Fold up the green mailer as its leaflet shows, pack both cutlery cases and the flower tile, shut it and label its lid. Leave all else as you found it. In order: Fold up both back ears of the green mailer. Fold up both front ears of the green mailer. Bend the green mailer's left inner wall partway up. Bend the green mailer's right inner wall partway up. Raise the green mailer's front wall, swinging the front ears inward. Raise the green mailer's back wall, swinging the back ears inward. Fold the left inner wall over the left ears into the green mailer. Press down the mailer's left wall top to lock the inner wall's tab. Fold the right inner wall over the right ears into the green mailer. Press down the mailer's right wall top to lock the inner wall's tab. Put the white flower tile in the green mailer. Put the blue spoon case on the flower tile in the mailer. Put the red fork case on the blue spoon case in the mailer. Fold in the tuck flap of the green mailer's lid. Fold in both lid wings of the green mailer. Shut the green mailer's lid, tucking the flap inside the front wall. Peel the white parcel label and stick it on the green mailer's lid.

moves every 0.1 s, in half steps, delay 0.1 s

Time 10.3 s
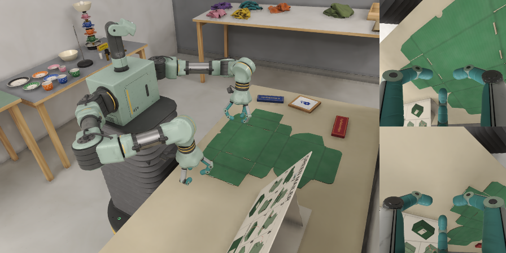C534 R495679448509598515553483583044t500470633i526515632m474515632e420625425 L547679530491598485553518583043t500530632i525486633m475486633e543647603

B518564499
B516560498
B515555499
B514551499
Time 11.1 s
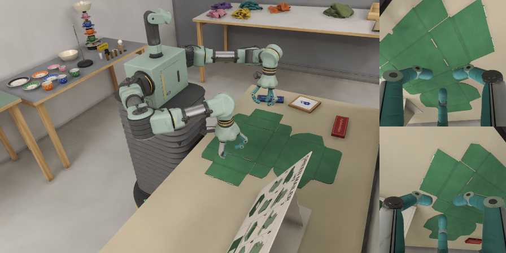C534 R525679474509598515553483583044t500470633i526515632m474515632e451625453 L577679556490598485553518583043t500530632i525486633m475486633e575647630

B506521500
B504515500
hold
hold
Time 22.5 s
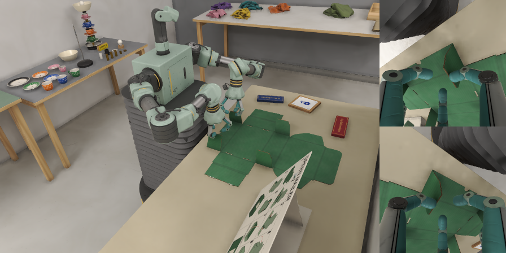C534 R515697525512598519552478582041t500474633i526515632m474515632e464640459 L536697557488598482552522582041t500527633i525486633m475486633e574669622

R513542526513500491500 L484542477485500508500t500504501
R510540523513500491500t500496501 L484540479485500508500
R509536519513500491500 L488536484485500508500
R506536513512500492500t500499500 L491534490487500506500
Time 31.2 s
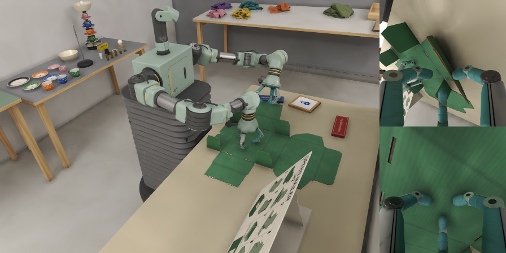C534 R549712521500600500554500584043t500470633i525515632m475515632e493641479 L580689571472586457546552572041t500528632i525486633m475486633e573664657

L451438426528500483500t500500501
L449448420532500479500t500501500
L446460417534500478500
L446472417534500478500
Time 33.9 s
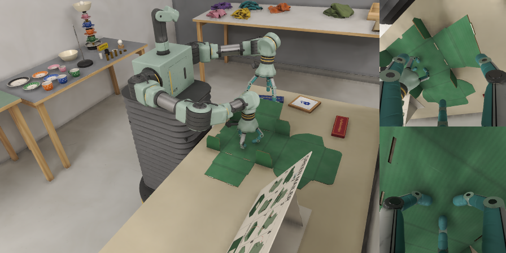C534 R549712521500600500554500584044t500470633i525515633m474515633e494641479 L573667558491598485553518583142t500581647i571459647m429459647e580636631

R489496488503500500500 L488504490504506504500
R476468468509500495500t500501501 L472514472509518513500
R459450440515500492500 L454526453515528519500
R447444418515500489500t500500499i502500500m499499500 L442532442517536525500
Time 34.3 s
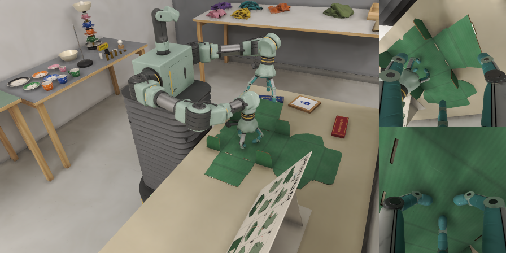C534 R548711519501600502554498584049t500470634i530517636m471516635e489640474 L571669557486598488556518581142t500582647i571459647m429459647e579636627

R438454405512500492500i496498497m503499498 L435534437519538526500e485512400
R433472399509500495500i494497496m504499497 L436536439519540526500
R433482396507500496500 L438538440519540526500
R431488395506500497500 L440538441519540526500
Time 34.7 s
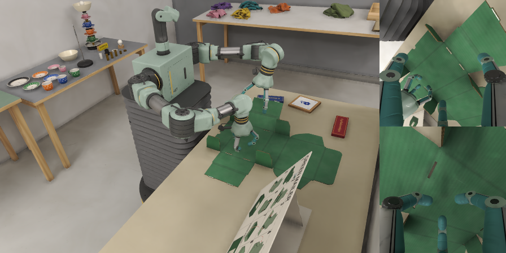C534 R537704502506599510554489584045t500470632i527515633m473515633e472638463 L560675546470595505571519568142t500582647i571459647m429459647e577638611

R430490393506500497500 L439538442519538526500
R428490395 L443540444519536526500
R428490395504500496500 L453548451518530529500
R431490395 L469562460521522532500
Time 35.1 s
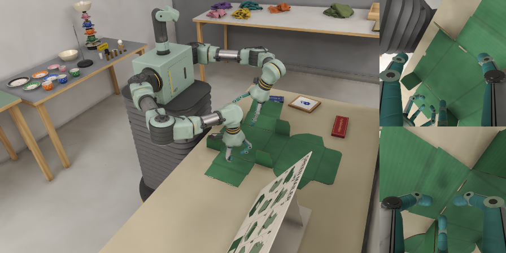C534 R528703487507599512553486583044t500470632i526515632m474515632e455638456 L551681538460589520580523556142t500582647i571459647m429459647e570638594

R435498399503500497500 L487572474521514535500
R443510411 L501580483522508536500
R450522424503500500500e445506490 L509574492520502533500
R466520450 L507552496513500523500
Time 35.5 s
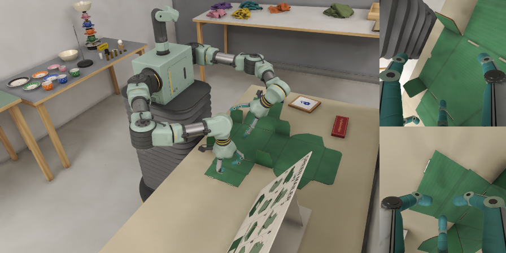C534 R517704470509599514553483583044t500470632i526515632m474515632e442638453 L549694533444575536578533553142t500582647i571459647m429459647e561642580

L506526500
R492502494
hold
hold
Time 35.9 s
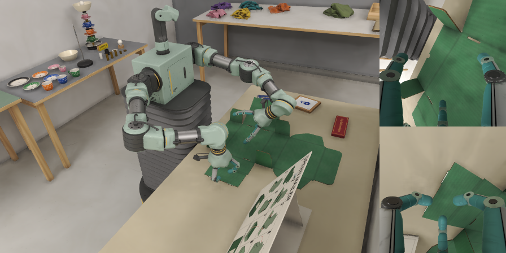C534 R514706466509598515553483583044t500470632i526515632m474515632e439638453 L550697533440571538576536554142t500582647i571459647m429459647e558644575

hold
L496498504
hold
L494498508
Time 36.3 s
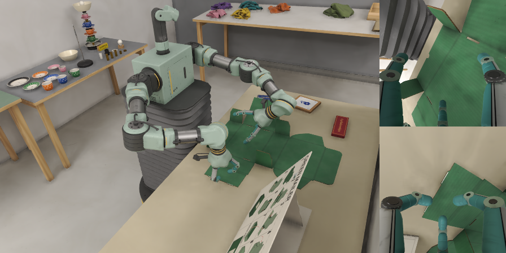C534 R514706466509598515553483583044t500470632i526515632m474515632e439638453 L550697533440571538576535554142t500582647i571459647m429459647e557644575

L494498511
hold
hold
L495498507
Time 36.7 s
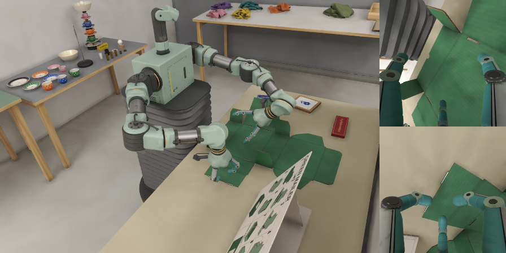C534 R514706466509598515553483583044t500470632i526515632m474515632e439638453 L550697533440571538576535554142t500582647i571459647m429459647e558644576

hold
hold
R500514506 L497516506
R501530507 L498532507
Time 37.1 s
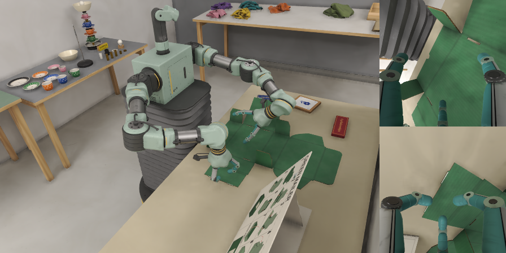C534 R514706466509598515553483583044t500470632i526515632m474515632e439638453 L549697533440571538576535554142t500582647i571459647m429459647e559644576

R501540507 L498542507
R501536507 L497536506
R504522510 L497522506
R506508516
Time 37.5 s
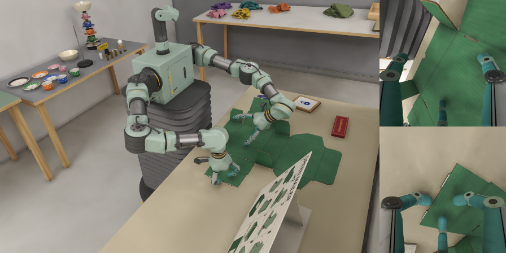C534 R514712467509598515553483583044t500470632i526515632m474515632e440642453 L550702533441571538576534555142t500582647i571459647m430457647e557647575

R508500515t500500501
hold
R505494506 Lm497503499
R503490506t500501500 Lm496504499
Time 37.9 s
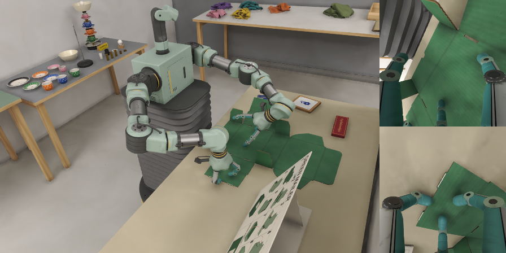C534 R515712469509599514553483583044t500470633i526515632m474515632e441642453 L550702533441572537576534555142t500581647i571459647m432456647e557647575

R503482506503500497500 Lt500501499
R503474506506500495500 Lm495505499
R504468504512500492500
R505464506515500489500t500503499 Lm494506499
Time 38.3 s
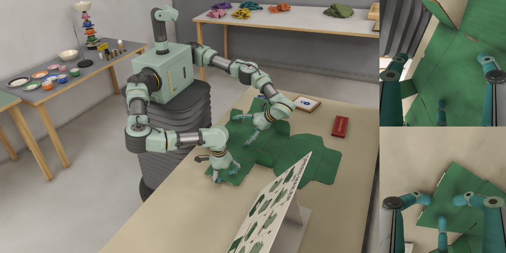C534 R516709469511598517553480583046t500468634i526515632m474515632e440641453 L550702533441572537576534556142t500582646i571459647m432457646e557647575

R505460509517500489500t500504498 Lm493506499
R507456510519500488500t500505498
R509454516520500487500 Lm493506500
R513452520522500485500t500507497 Lt500500501m492506499
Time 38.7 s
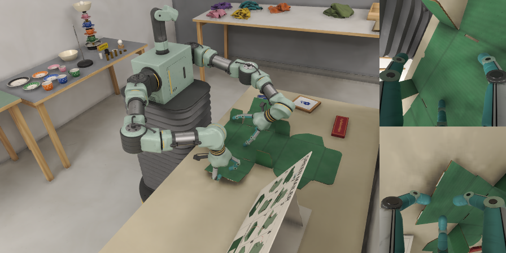C534 R516702470518595527551468579046t500467634i526515632m474515632e437641452 L550702533441572537576534555142t500582646i571459647m432458647e557647575

R516454526522500485500 Lm492507499
R518456529519498488500t500508497 Lm491507498
R521462532517498489500 Lm491506498
R520470531515498492500 Lt500499500m490506497
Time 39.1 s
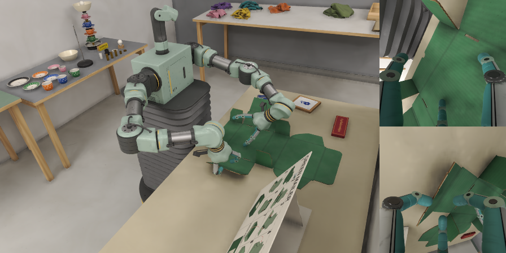C534 R518696473523591536549458576042t500473631i526515632m474515632e435640452 L549702533441572537576534555142t500583647i571459647m431459648e557647575

R515480522510500493500t500502501
R504490507503500497500t500497502 Lm490506497
R491510487493500504500t500496502
R479528471481500512500t500496501 Lm490507497
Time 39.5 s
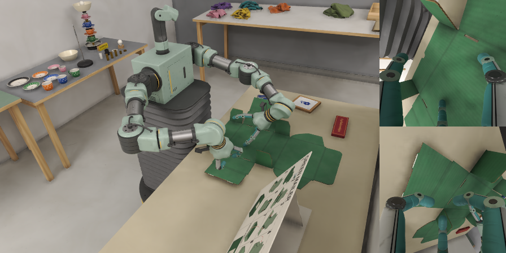C534 R520695475524589538548455576043t500472632i526515632m474515632e435641452 L550702533441572537577534554142t500582646i571459647m430459647e557647575

R474552459469500520500
R472566458462500524500 Lm489507497
R478576466464500522500
R487576477471500518500
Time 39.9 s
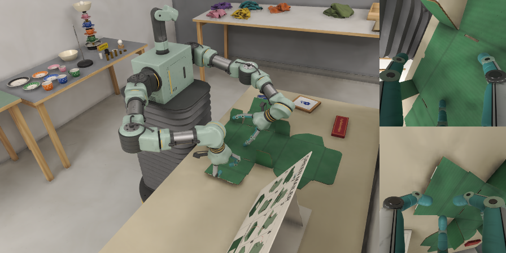C534 R515704469514596523552473581044t500470632i526515632m474515632e437640452 L549702533441572537577535554142t500583646i571459647m430459647e557647575

R495560491481500512500 Lt500498501
R501538501 Lm489506497
R507516510 Lm488506497
R506504513500500500500e508498500
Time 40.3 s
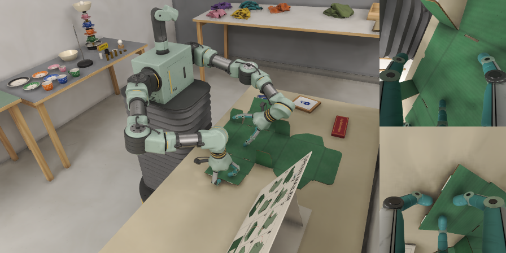C534 R515712468509599515553483583044t500470632i526515632m474515632e440642453 L550702533441572537577535554142t500582646i571459647m430459647e557647575

R505492512510500493500
R504482507520500487500 Lm488506496
R501470504529500482500 Lm487506495
R501462501535500479500
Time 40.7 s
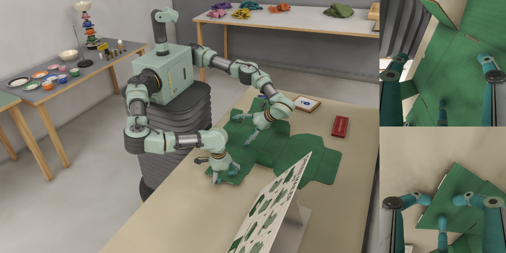C534 R515710469514596522552474581045t500469633i526515632m474515632e438643453 L549702533441572537577535554142t500582646i571459647m430459647e558648576

R503458503536500478500t500502500
R504456504538500476500
R505452509532500479500t500503500 Lm486506495
R509448513526500481500 Lt500497501
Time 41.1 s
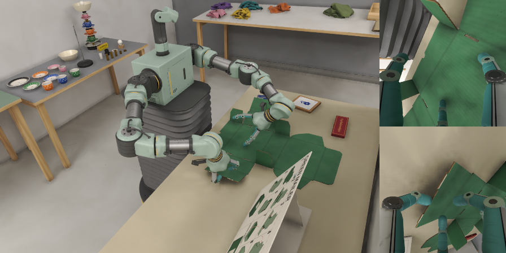C534 R516703470526588541547452574044t500469633i526515632m474515632e431645452 L549702533441572537577535554142t500583646i571459647m430459647e558648576

R513444520517500489500t500503500
R518440529509500495500
R525434539499500501500t500502500
R533430551490500507500 Lm486506495
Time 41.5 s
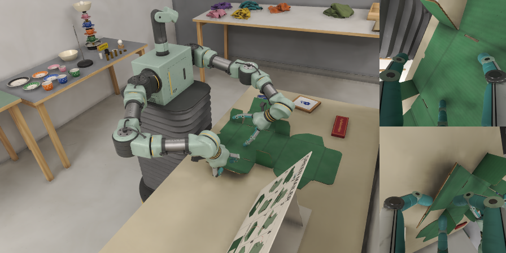C534 R518694473530583547545445570043t500471633i526515632m474515632e431643452 L549702533441572537577535554142t500583646i571459647m430459647e558648576

R538430560483500511500
R544432569478500515500
R547440576472500517500 Lt500497501
R549450580468500521500 Lm486506496
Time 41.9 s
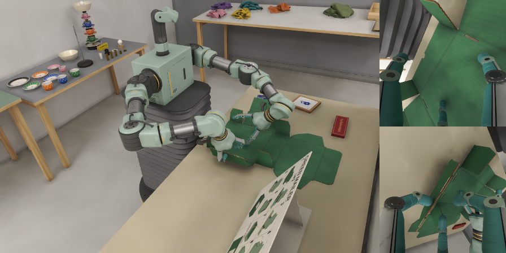C534 R525683484523591536549458576043t500471633i526515632m474515632e441636453 L549702533441572538577535554142t500582646i571459647m430459646e558648576

R551462583465500521500
R553472585465500521500t500500499
R553482582471500518500 Lm485506495
R547486576478500515500e601452546
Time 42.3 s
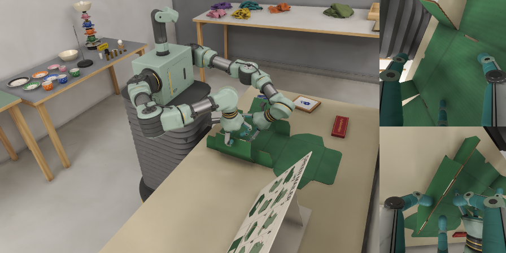C534 R532679495513597520552476582043t500471632i526515632m474515632e460626458 L550702533441572537577535554142t500582646i571459647m430459647e558647576

R529482547e565464533 Lt500497502
R506474513t500500501
R483464475
R467456449500500500500 Lt500497501
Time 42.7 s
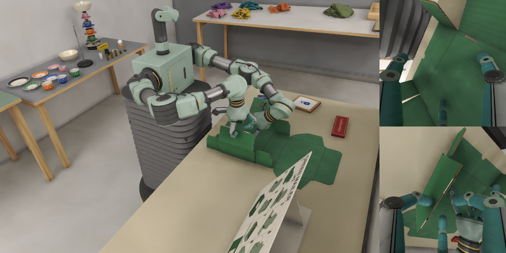C534 R534675499509598515553483583044t500470633i526515632m474515632e466621462 L550702533441572538577535554142t500582647i571459647m429459647e557647575

R462450440
R463448442 Lm485506494
R475460461
Lt500497501
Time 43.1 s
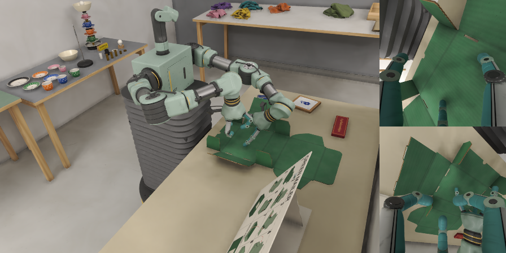C534 R529668491509598515553482583043t500471633i526515632m474515632e458617460 L549702533441572537577535554142t500582647i571459647m429459647e558647575

R496492493
Lt500497500
hold
hold
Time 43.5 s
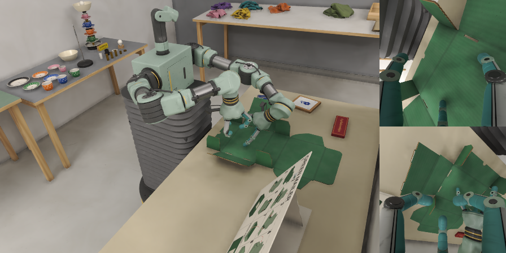C534 R529667490509598515553483583043t500471633i526515632m474515632e457616459 L549702533441572537577535554142t500582646i571459647m429459647e558647575

hold
Lt500497502
R501500501
hold
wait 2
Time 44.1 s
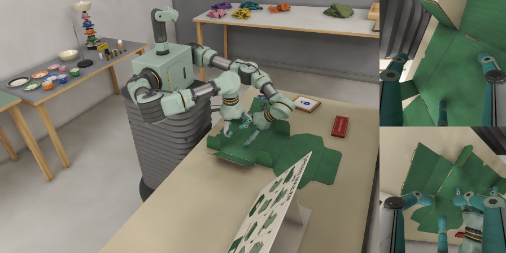C534 R529667490509598515553483583044t500470633i526515633m474515633e457616459 L549702533441572537577535554142t500582647i571459647m429459647e558647575

Rt500499500i500500501m500500501
Rt500494505i505503506m495503506
Rt500481512i519511514m481511514
Rt500461515i530518515m470517515
Rt500460509i535521509m465520509
Rt500467502
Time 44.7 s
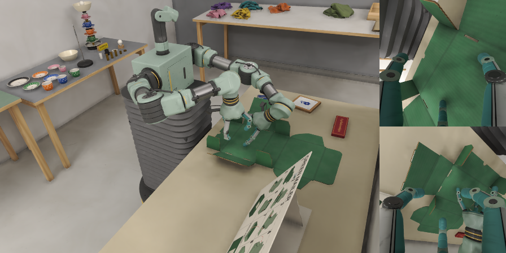C534 R529667490509598515553483583122t500430649i559535649m441534649e457617459 L549702533441572537577535554142t500582647i571459647m429459647e558647575

Rt500482498i517510498m483510498
Rt500492498
hold
R499498501t500505499i498498499m503499499
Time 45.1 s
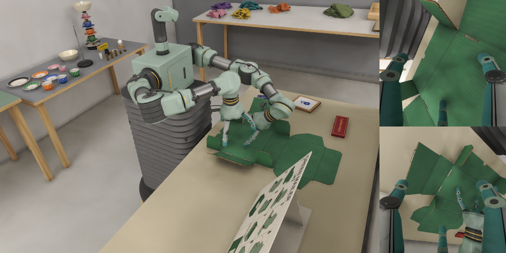C534 R529667490509598515553483583142t500418647i570541647m429541647e457617459 L549702533441572537577535554142t500582647i571459647m429459647e558647575

R485500508509500495500t500515500i490494500m510494500
R472500514519498491500
R458502519529498487500t500510500i491495500m509495500
R452502522530498486500t500505500i491495500m509495500
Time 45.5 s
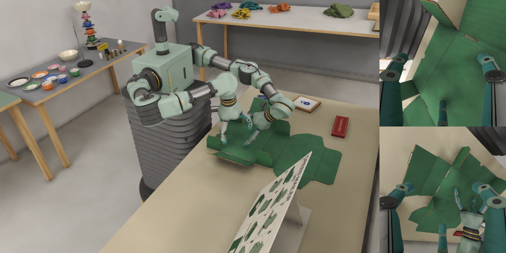C534 R525667492514596524551472581119t500434647i559534647m441534647e452620457 L549702533441572537577535554142t500582647i571459647m429459646e558647575

R451502523533498486500t500503500i491495500m509495500
R452502525533498486500t500504500i491495500m509495500
R452502525533496486500t500506500i491495500m509495500
R452502525533496486500t500507500i491495500m509495500
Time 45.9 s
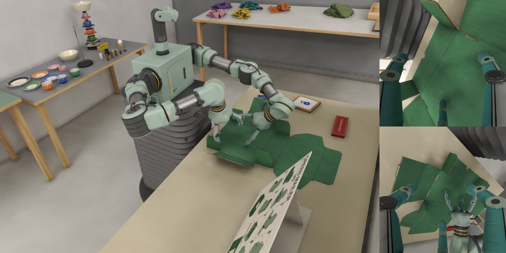C534 R517668496521589541547454575099t500440647i548528647m452528647e440627453 L549702533441572537577535554142t500582647i571459647m429459646e558647575

R455504528533496486500t500508500i491495500m509495500
R459504529533498486500t500508500i491494500m509494500 Lm486505495
R463506534533498486500t500508500i490494500m510494500
R467508535532498485500t500508500i491495500m509495500
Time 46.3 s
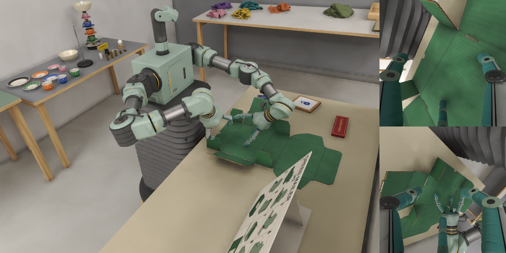C534 R511669501527578557542438566076t500449647i537522647m462522647e429635452 L549702533441572537577535554142t500582647i571459647m429459647e558647575

R470510541533496486500t500508500i495497500m505497500
R474510543533496486500t500511500i496498500m504498500
R477512546533496486500t500504499i493496498m507496498
R479512549533498486500t500513497i481489494m519489494
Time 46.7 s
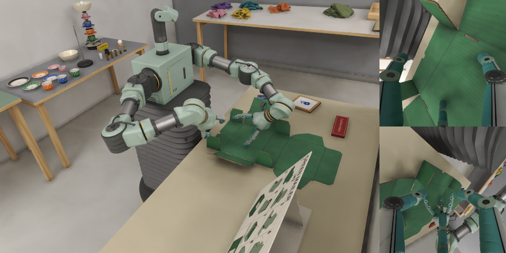C534 R507670507531566568536425556061t500459647i532519647m468519647e421641452 L549702533441572537577535554142t500582647i571459647m429459647e558647575

R481514550533498486500t500503499i498499499m503499499
R482512552532498485500t500502501i505503501m495503501
R482514552532498485500
R482514552532498485500
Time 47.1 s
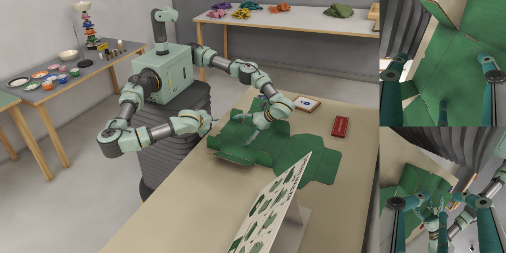C534 R503672516535548580527413541057t500462647i531518646m469518646e415646453 L549702533441572537577535554142t500582647i571459647m429459646e558647575

R481514550533498486500
R482514552533496486500
R482514552533496486500
R482514552533496486500
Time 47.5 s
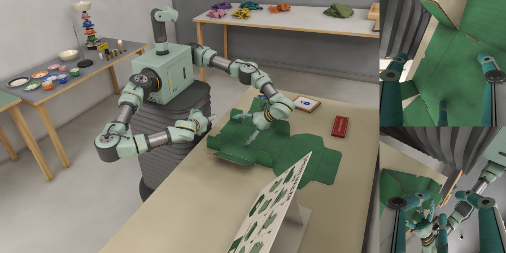C534 R501674524536532587521406526059t500462647i532519646m468519646e412652455 L549702533441572537577535554142t500582647i571459647m429459647e558647575

R482516549530498486500
R485522546529498487500
R491540535523498490500
R499558523516498494500
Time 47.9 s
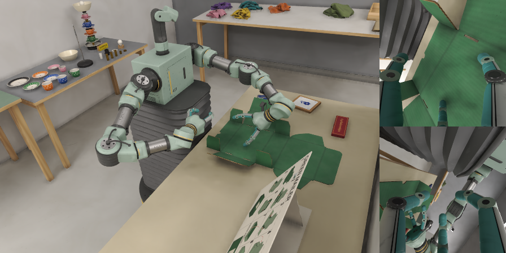C534 R498677531537515592513401511059t500462647i532519646m468519646e410659456 L549702533441572537577535554142t500582647i571459647m429459646e558647575

R505578509
R510584499
R509566498
R506538497500500500500
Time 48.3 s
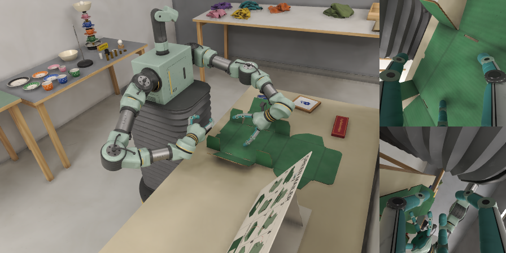C534 R499690531537511592512401507059t500462647i532519646m468519646e412666458 L549702533441572537577535554142t500582647i571459647m429459647e558647575

Lt500496501
hold
hold
Lt500496502
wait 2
R501496501 Lt500495502
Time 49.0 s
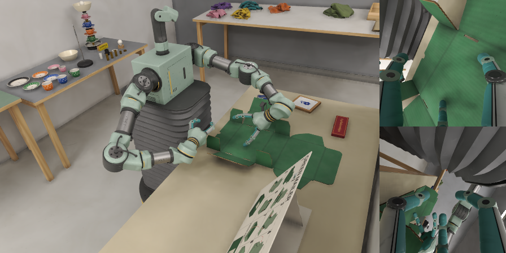C534 R500691531537511592512401507059t500462647i532519646m468519646e413667458 L549702533441572538577535554142t500582647i571459647m429459646e557647575

hold
Lt500496502
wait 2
R514494495e516496496 Lt500496501
R529490487 Lt500497501
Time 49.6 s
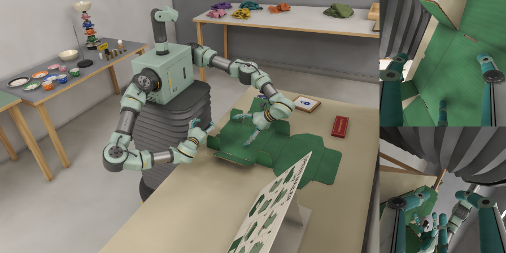C534 R500690531537511592512401507059t500462647i532519646m468519646e413667458 L549702533442572538577535554142t500582647i571459647m429459646e557647575

R536488483500502503500
R535486482500506506500 Lt500497501
R533482483502512511500
R535474482505516517500
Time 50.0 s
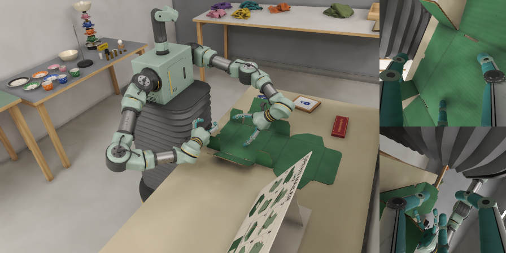C534 R505689529538512592513401507059t500462647i532519646m468519646e416666457 L550702533441572538577535554142t500582647i571459647m429459646e557647575

R544468477507522523500 Lt500498501m486505496
R551466470510524529500
R560466465511528530500
R563470459513528532500 Lt500499500
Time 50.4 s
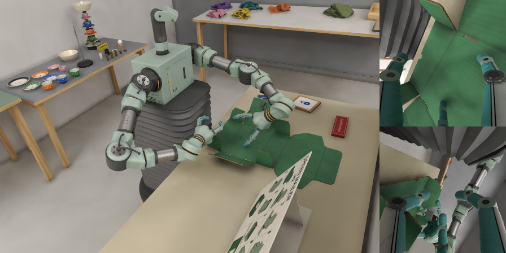C534 R511684525546513588527404500059t500462647i532519646m468519646e417663456 L550702533441572537577535553142t500581648i571459647m427459647e558647575

R564474458513530532500t500501499 Lt500500499m489504495
R564482455514528530500 Lt500501499m491504496
R564488455514524528500 Lt500502499m492504496
R564496455516518526500t500501500 Lm493504497
